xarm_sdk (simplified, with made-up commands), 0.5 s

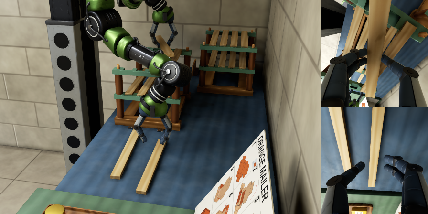R 315 -411 96, 0 0 -100, 99 16 0, 42, tips 0 -30 145, 12 29 147, -12 29 146. L 257 51 290, 1 -1 -100, 93 36 1, 26, tips 0 21 145, 12 -22 146, -12 -22 147. Base. Camera 539 -1405 688, -18 89 -43, 98 20 0
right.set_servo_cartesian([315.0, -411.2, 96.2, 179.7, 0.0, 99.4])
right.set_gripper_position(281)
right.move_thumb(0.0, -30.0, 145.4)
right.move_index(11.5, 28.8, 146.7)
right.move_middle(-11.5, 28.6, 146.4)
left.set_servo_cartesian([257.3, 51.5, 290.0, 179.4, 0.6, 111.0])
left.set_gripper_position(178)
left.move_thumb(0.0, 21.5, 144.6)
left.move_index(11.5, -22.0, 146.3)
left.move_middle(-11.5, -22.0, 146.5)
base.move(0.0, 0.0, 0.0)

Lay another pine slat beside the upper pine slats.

right.set_servo_cartesian([315.0, -426.3, 59.7, 180.2, 0.3, 89.2])
right.move_thumb(0.0, -30.1, 145.3)
right.move_index(11.5, 28.3, 146.6)
right.move_middle(-11.5, 28.8, 146.4)
left.set_servo_cartesian([259.6, -5.9, 263.4, 181.8, 0.1, 89.6])
left.set_gripper_position(80)
left.move_thumb(0.0, 5.2, 138.5)
left.move_index(11.5, -8.2, 141.6)
left.move_middle(-11.5, -8.1, 141.8)
base.move(0.0, -0.1, 0.0)
